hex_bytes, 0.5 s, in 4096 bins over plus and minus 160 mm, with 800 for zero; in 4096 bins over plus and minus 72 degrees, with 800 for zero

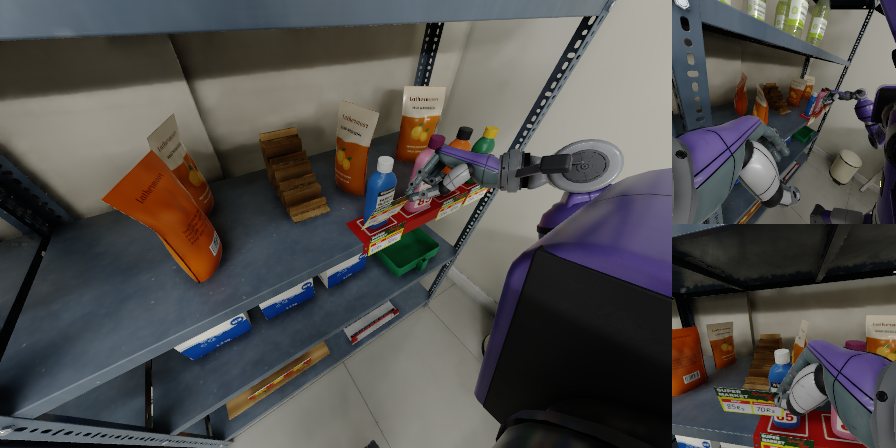R 147 255 348, -70 71 -5, -37 -30 88, 0, tips 15 39 124, 17 50 125, 7 45 63, -10 42 56. L -319 175 -97, 70 71 -5, -7 0 -100, 46, tips 15 -16 124, 23 -78 126, 6 -77 125, -10 -40 66. Base. Head -31 44. Camera 389, 0 70 72, 100 0 0

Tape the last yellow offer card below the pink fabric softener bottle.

2536EB76F76B7588A0FFF80080080080080080080080080080080080080080080080080080084C800800800800800800800800800800800800800800800800800
